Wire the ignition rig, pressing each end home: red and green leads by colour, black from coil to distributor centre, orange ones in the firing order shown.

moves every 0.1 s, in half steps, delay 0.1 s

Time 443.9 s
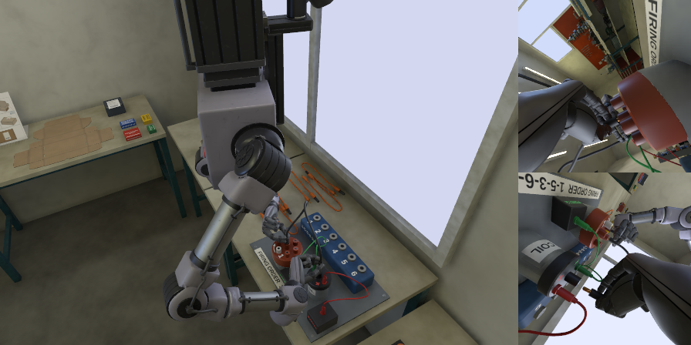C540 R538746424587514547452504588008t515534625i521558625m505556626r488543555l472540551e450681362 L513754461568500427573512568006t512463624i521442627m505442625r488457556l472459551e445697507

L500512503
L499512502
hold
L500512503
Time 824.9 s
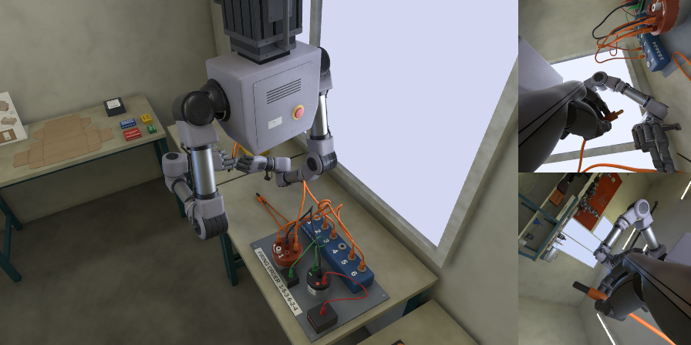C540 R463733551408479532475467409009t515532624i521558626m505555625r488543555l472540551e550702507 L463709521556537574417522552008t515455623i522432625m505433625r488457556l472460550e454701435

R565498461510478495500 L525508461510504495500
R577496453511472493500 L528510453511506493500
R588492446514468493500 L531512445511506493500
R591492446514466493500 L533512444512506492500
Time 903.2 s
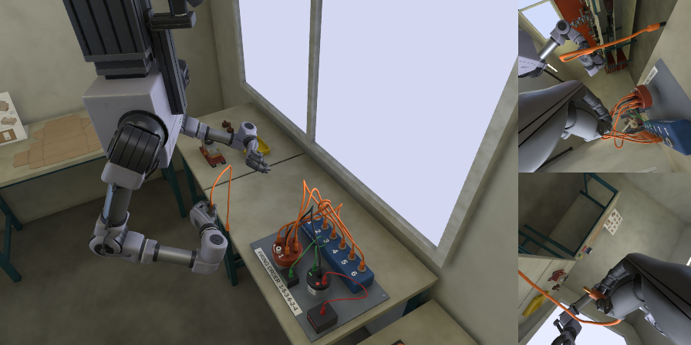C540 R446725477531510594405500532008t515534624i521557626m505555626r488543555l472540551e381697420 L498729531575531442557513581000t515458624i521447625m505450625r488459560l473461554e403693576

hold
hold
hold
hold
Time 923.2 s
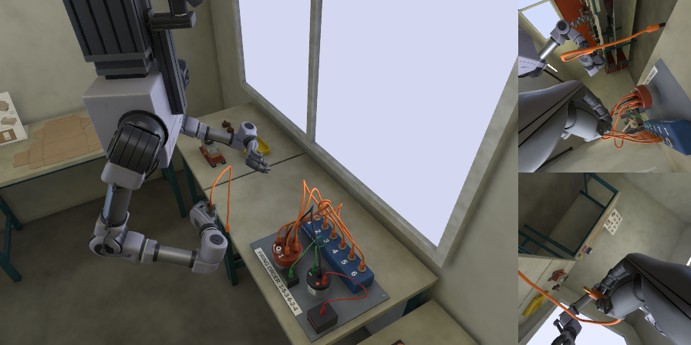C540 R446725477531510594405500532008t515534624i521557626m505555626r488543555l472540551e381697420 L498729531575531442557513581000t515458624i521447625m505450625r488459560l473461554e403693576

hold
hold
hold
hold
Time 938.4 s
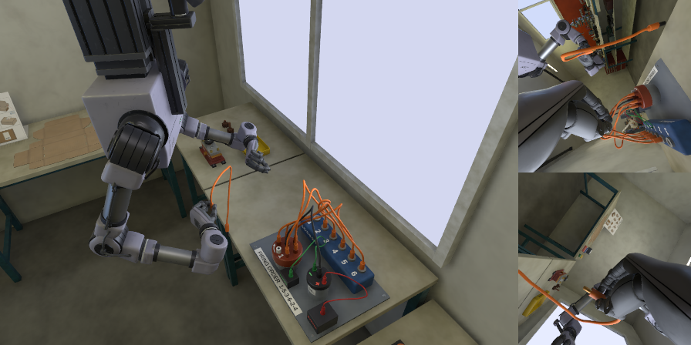C540 R446725477531510594405500532008t515534624i521557626m505555626r488543555l472540551e381697420 L498729531575531442557513581000t515458624i521447625m505450625r488459560l473461554e403693576

hold
hold
hold
hold
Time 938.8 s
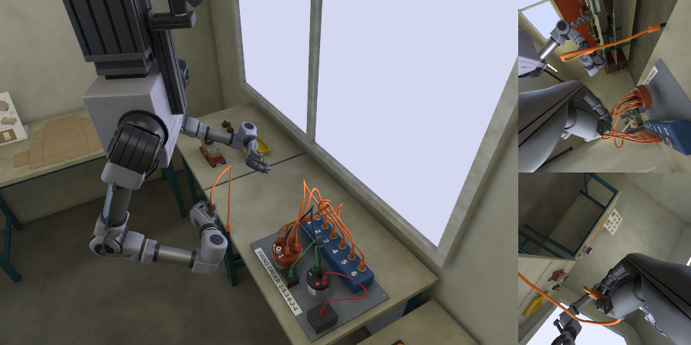C540 R446725477531510594405500532008t515534624i521557626m505555626r488543555l472540551e381697420 L498729531575531442557513581000t515458624i521447625m505450625r488459560l473461554e403693576

hold
hold
hold
hold
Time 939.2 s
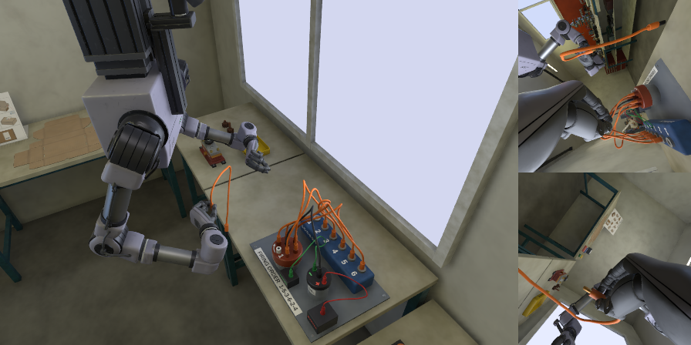C540 R446725477531510594405500532008t515534624i521557626m505555626r488543555l472540551e381697420 L498729531575531442557513581000t515458624i521447625m505450625r488459560l473461554e403693576

hold
hold
hold
hold
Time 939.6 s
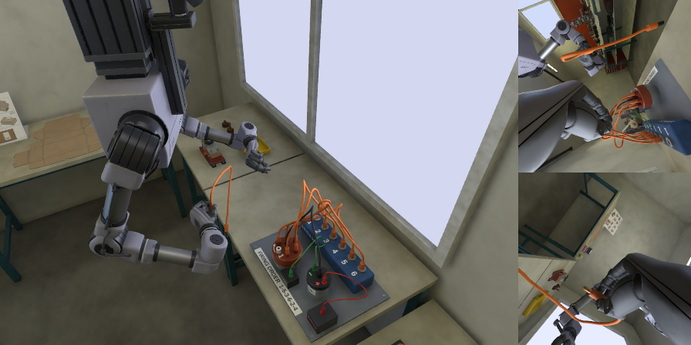C540 R446725477531510594405500532008t515534624i521557626m505555626r488543555l472540551e381697420 L498729531575531442557513581000t515458624i521447625m505450625r488459560l473461554e403693576

hold
hold
hold
hold
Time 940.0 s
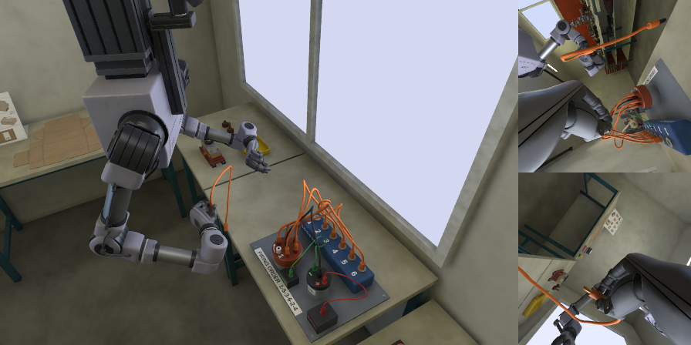C540 R446725477531510594405500532008t515534624i521557626m505555626r488543555l472540551e381697420 L498729531575531442557513581000t515458624i521447625m505450625r488459560l473461554e403693576

hold
hold
hold
hold
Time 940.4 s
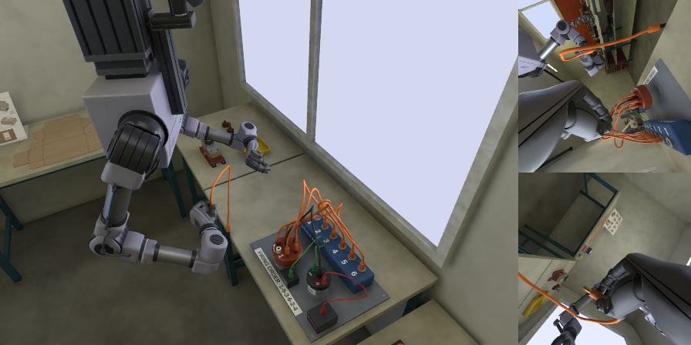C540 R446725477531510594405500532008t515534624i521557626m505555626r488543555l472540551e381697420 L498729531575531442557513581000t515458624i521447625m505450625r488459560l473461554e403693576

hold
hold
hold
hold
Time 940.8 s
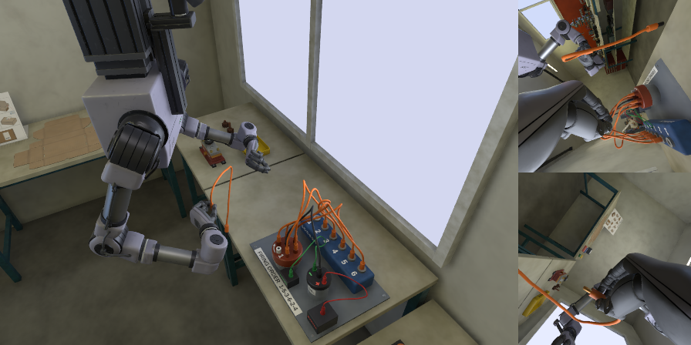C540 R446725477531510594405500532008t515534624i521557626m505555626r488543555l472540551e381697420 L498729531575531442557513581000t515458624i521447625m505450625r488459560l473461554e403693576

hold
hold
hold
hold
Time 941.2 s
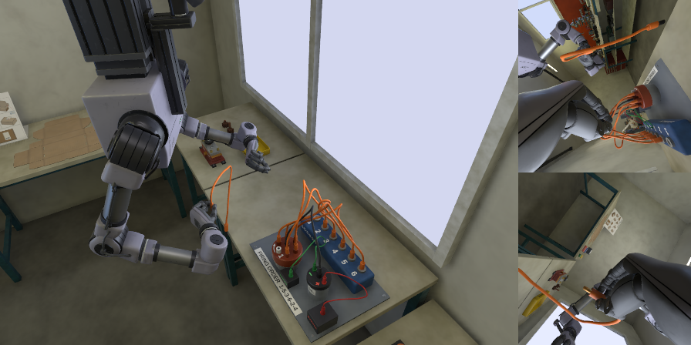C540 R446725477531510594405500532008t515534624i521557626m505555626r488543555l472540551e381697420 L498729531575531442557513581000t515458624i521447625m505450625r488459560l473461554e403693576

hold
hold
hold
hold
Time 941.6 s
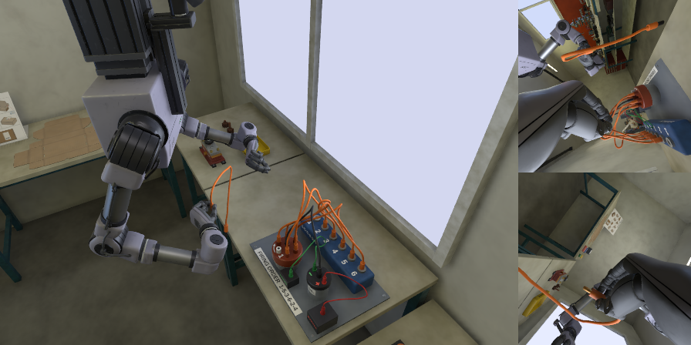C540 R446725477531510594405500532008t515534624i521557626m505555626r488543555l472540551e381697420 L498729531575531442557513581000t515458624i521447625m505450625r488459560l473461554e403693576

hold
hold
hold
hold
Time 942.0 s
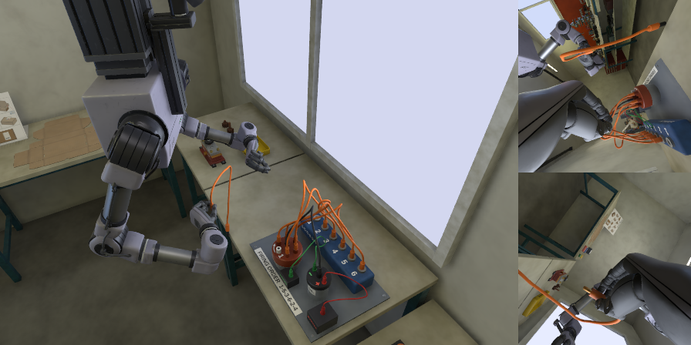C540 R446725477531510594405500532008t515534624i521557626m505555626r488543555l472540551e381697420 L498729531575531442557513581000t515458624i521447625m505450625r488459560l473461554e403693576

hold
hold
hold
hold
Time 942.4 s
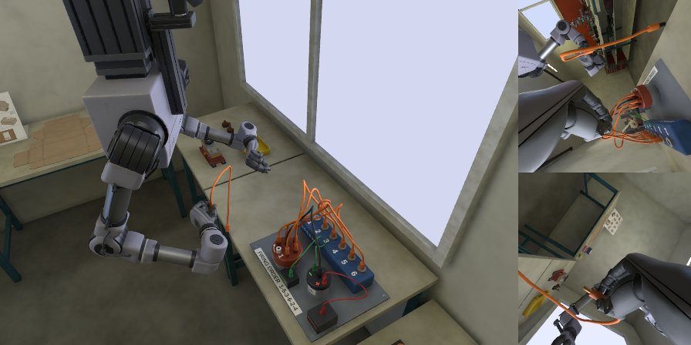C540 R446725477531510594405500532008t515534624i521557626m505555626r488543555l472540551e381697420 L498729531575531442557513581000t515458624i521447625m505450625r488459560l473461554e403693576

hold
hold
hold
hold
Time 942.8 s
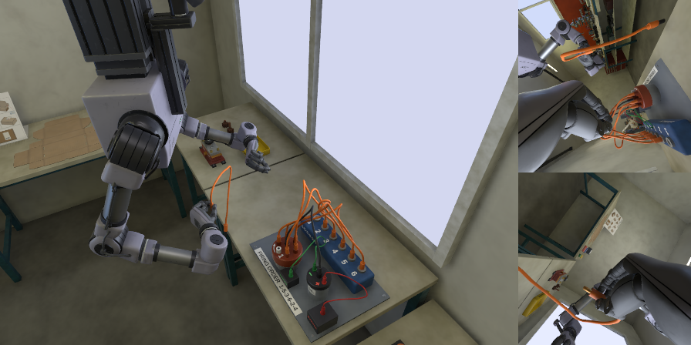C540 R446725477531510594405500532008t515534624i521557626m505555626r488543555l472540551e381697420 L498729531575531442557513581000t515458624i521447625m505450625r488459560l473461554e403693576

hold
hold
hold
hold
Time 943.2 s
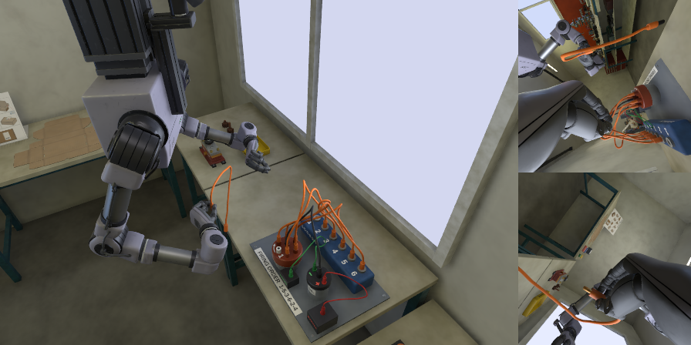C540 R446725477531510594405500532008t515534624i521557626m505555626r488543555l472540551e381697420 L498729531575531442557513581000t515458624i521447625m505450625r488459560l473461554e403693576

hold
hold
hold
hold
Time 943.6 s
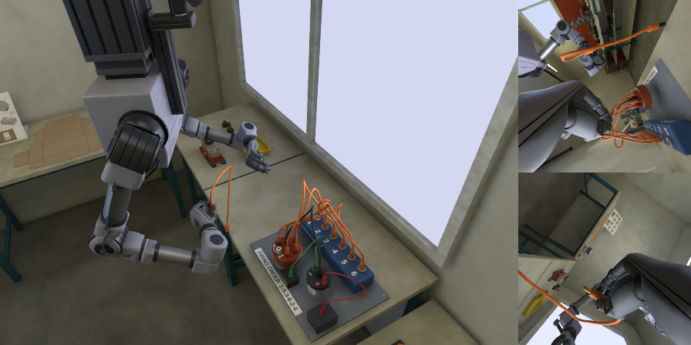C540 R446725477531510594405500532008t515534624i521557626m505555626r488543555l472540551e381697420 L498729531575531442557513581000t515458624i521447625m505450625r488459560l473461554e403693576

hold
hold
hold
hold
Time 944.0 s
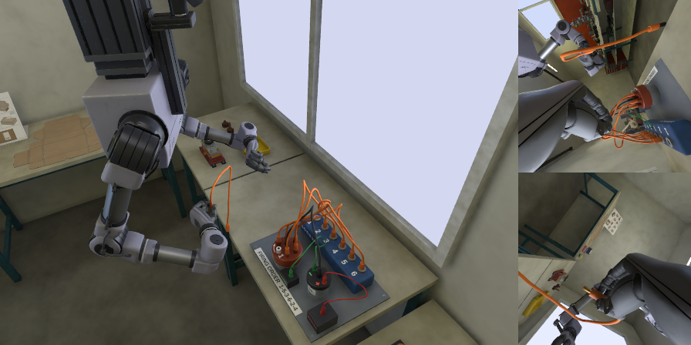C540 R446725477531510594405500532008t515534624i521557626m505555626r488543555l472540551e381697420 L498729531575531442557513581000t515458624i521447625m505450625r488459560l473461554e403693576

hold
hold
hold
hold
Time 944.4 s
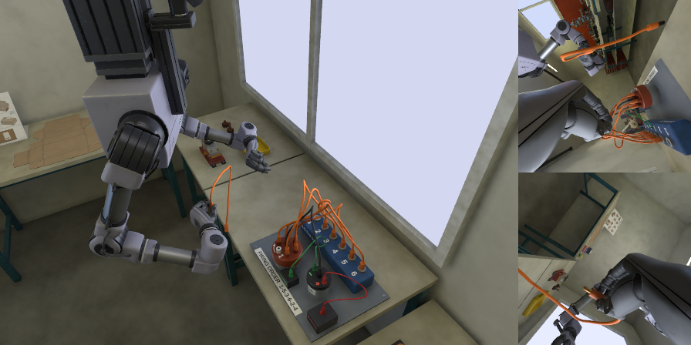C540 R446725477531510594405500532008t515534624i521557626m505555626r488543555l472540551e381697420 L498729531575531442557513581000t515458624i521447625m505450625r488459560l473461554e403693576

hold
hold
hold
hold
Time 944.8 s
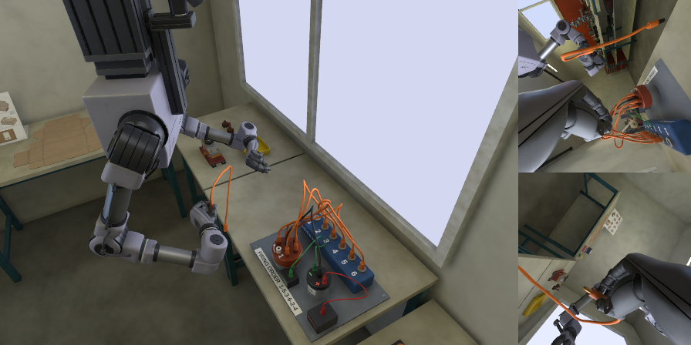C540 R446725477531510594405500532008t515534624i521557626m505555626r488543555l472540551e381697420 L498729531575531442557513581000t515458624i521447625m505450625r488459560l473461554e403693576

hold
hold
hold
hold
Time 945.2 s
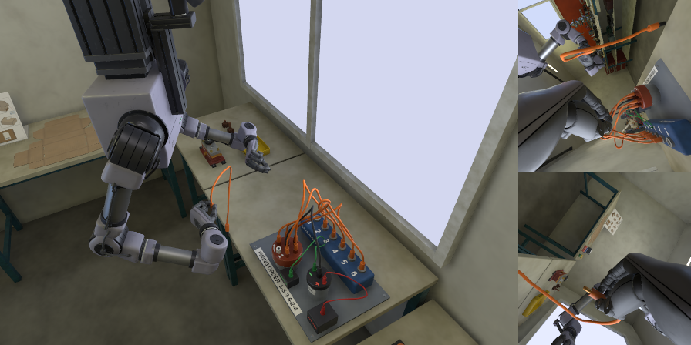C540 R446725477531510594405500532008t515534624i521557626m505555626r488543555l472540551e381697420 L498729531575531442557513581000t515458624i521447625m505450625r488459560l473461554e403693576

hold
hold
hold
hold
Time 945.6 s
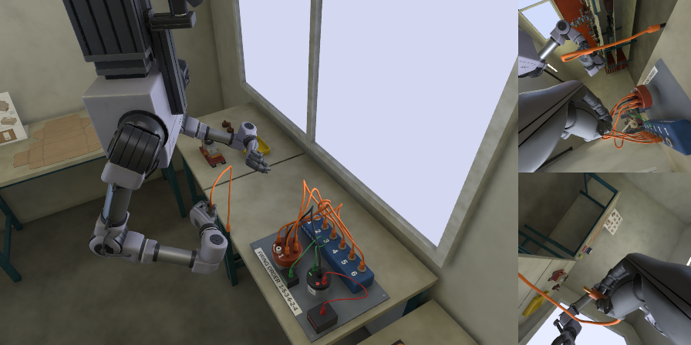C540 R446725477531510594405500532008t515534624i521557626m505555626r488543555l472540551e381697420 L498729531575531442557513581000t515458624i521447625m505450625r488459560l473461554e403693576

hold
hold
hold
hold
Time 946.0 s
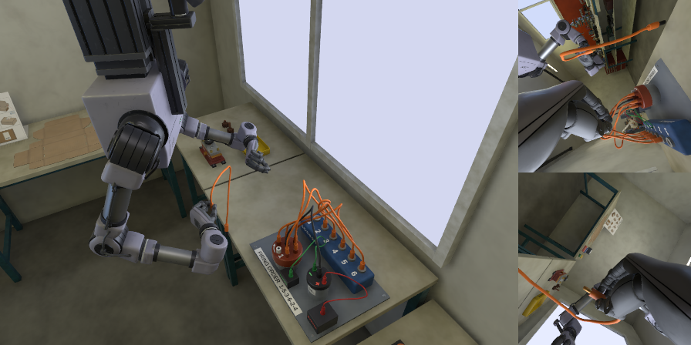C540 R446725477531510594405500532008t515534624i521557626m505555626r488543555l472540551e381697420 L498729531575531442557513581000t515458624i521447625m505450625r488459560l473461554e403693576

hold
hold
hold
hold
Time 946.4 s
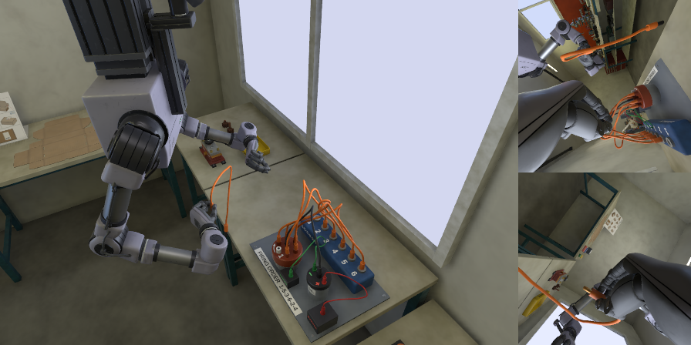C540 R446725477531510594405500532008t515534624i521557626m505555626r488543555l472540551e381697420 L498729531575531442557513581000t515458624i521447625m505450625r488459560l473461554e403693576

hold
hold
hold
hold
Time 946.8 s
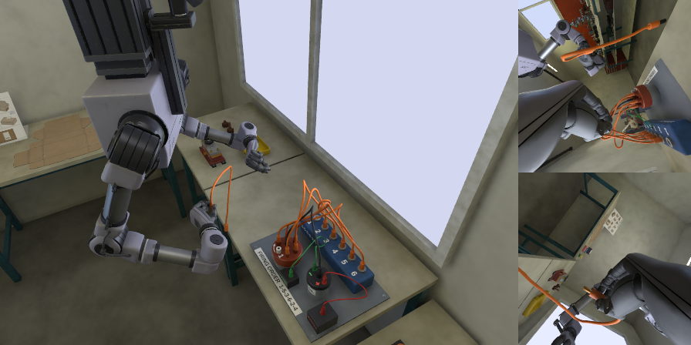C540 R446725477531510594405500532008t515534624i521557626m505555626r488543555l472540551e381697420 L498729531575531442557513581000t515458624i521447625m505450625r488459560l473461554e403693576

hold
hold
hold
hold
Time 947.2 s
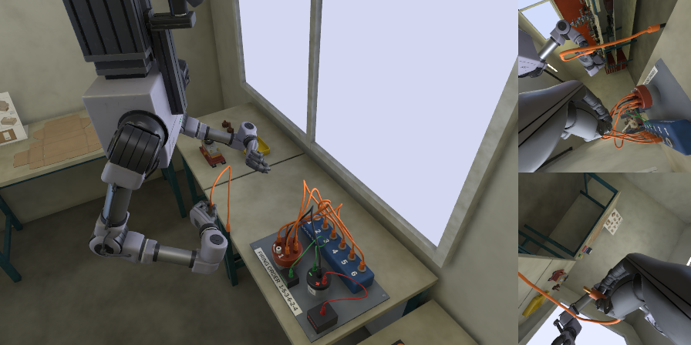C540 R446725477531510594405500532008t515534624i521557626m505555626r488543555l472540551e381697420 L498729531575531442557513581000t515458624i521447625m505450625r488459560l473461554e403693576

hold
hold
hold
hold
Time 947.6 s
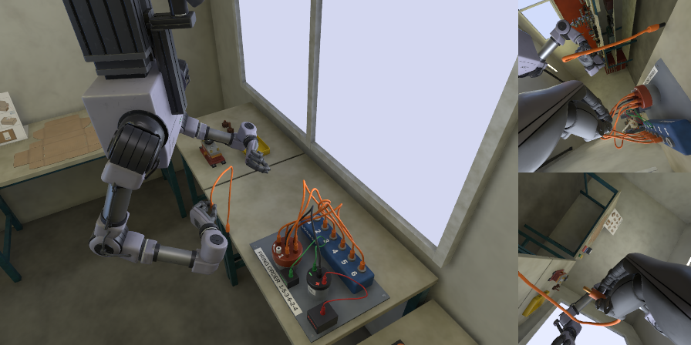C540 R446725477531510594405500532008t515534624i521557626m505555626r488543555l472540551e381697420 L498729531575531442557513581000t515458624i521447625m505450625r488459560l473461554e403693576

hold
hold
hold
hold
